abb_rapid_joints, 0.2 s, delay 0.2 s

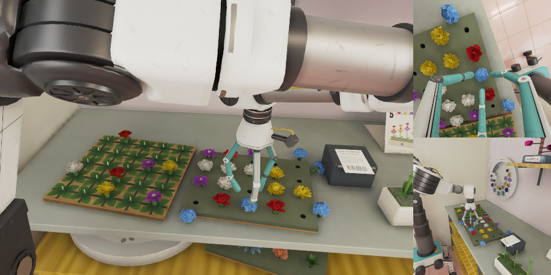R joints 51 83 -79 131 67 -72 -76, 372 -385 78, 0 0 -100, -60 80 0, 46, tips 0 -30 200, 26 15 200, -26 15 200. Torso joints 410. Base. Camera -250 -329 604, 85 7 -52, 9 -100 1
MoveAbsJ [50.8,83.0,-79.1,131.0,66.6,-72.1,-75.5], vmax, fine, tool0;
g_MoveTo 46.4;
Set_thumb [0.0,-29.7,199.7];
Set_index [25.6,14.7,199.8];
Set_middle [-25.6,14.7,199.8];
Set_torso [410.1];
Set_base [0.0,0.0,0.0];

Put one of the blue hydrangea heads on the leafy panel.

MoveAbsJ [52.8,81.0,-86.4,128.0,63.0,-68.0,-74.6], vmax, fine, tool0;
g_MoveTo 46.9;
Set_thumb [0.0,-29.9,199.8];
Set_index [25.9,14.8,199.8];
Set_middle [-26.0,14.8,199.8];
Set_base [0.0,0.2,0.0];
